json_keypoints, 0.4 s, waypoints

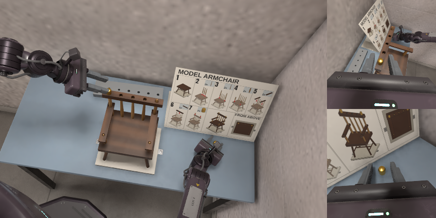R 773 -293 22, 85 0 -53, 0 -100 0, 43. L 522 101 397, 56 -57 -60, -71 -71 1, 32. Base. Camera 222 -270 1191, 40 20 -89, 61 -78 10
{"right": {"points": [671.7, -293.3, 85.4, 773.3, -261.7, 21.7, 773.4, -324.3, 21.6]}, "left": {"points": [454.7, 169.9, 468.5, 504.0, 83.0, 397.1, 541.0, 119.9, 396.8]}, "base": [0.0, 0.0, 0.000]}

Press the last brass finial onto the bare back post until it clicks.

{"right": {"points": [672.2, -293.1, 83.0, 773.6, -282.1, 18.8, 773.6, -304.6, 19.0]}, "left": {"points": [454.7, 170.0, 468.5, 503.9, 83.0, 397.2, 541.0, 120.0, 396.9]}, "base": [-0.1, -0.1, 0.000]}
